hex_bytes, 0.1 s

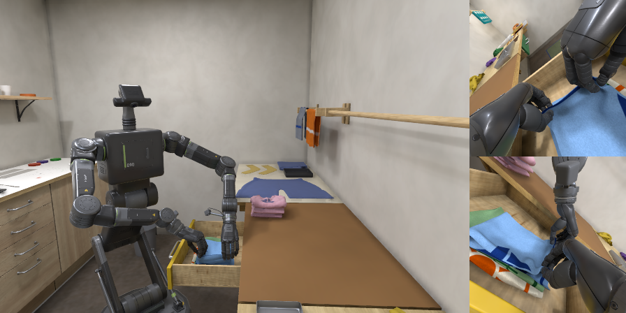R -165 635 1146, 19 98 0, 98 -19 -1, 0, tips 17 44 122, 21 58 126, 4 58 125, -13 53 122, -28 55 110. L -46 645 1138, 0 100 -6, 1 6 100, 0, tips 17 -46 121, 21 -61 125, 4 -57 124, -12 -55 122, -27 -58 109. Base. Camera 1390, 0 18 98, 100 1 0

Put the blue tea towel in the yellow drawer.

7F87F47FE828800800FFF7F37F280180080C8018008008008008008008008008007FA7F880D7EC8147FFFFF7F98168187FD80180D800800800800800800800800800800800800
